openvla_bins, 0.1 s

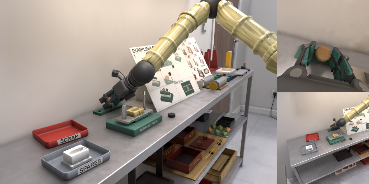R -124 38 1123, -62 49 62, 60 -22 77, 52. Camera 373, -1 -97 -26

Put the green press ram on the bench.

128 128 128 128 128 128 125
